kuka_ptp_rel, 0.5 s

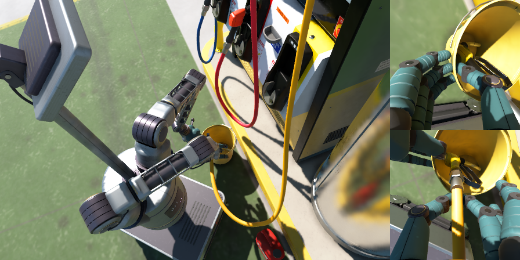R joints -58 113 11 78 48 -5 -18, 97 485 348, -18 29 -94, 90 44 -4, 0, tips 0 -12 230, 37 117 235, 0 11 235, -37 116 235. L joints 91 89 -19 94 136 52 -35, -42 588 248, 28 23 -93, 93 16 32, 1, tips 0 14 231, 37 -23 233, 0 -15 234, -37 -7 232. Torso joints 25. Camera 612 -152 2184, -33 36 -87, 89 43 -16

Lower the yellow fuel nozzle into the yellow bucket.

R: PTP_REL {A1 4.27, A2 -3.11, A3 1.57, A4 4.95, A5 -9.60, A6 -6.74, A7 -4.99}
R: SET_thumb({thumb_x 0.0, thumb_y 3.2, thumb_z -1.7})
R: SET_index({index_x 0.0, index_y 1.1, index_z -0.7})
R: SET_middle({middle_x 0.0, middle_y -5.0, middle_z -3.4})
R: SET_ring({ring_x 0.0, ring_y 0.9, ring_z -0.3})
L: PTP_REL {A1 -0.35, A2 0.49, A3 0.14, A4 1.20, A5 1.37, A6 1.05, A7 -1.43}
L: GRIP(0.0)
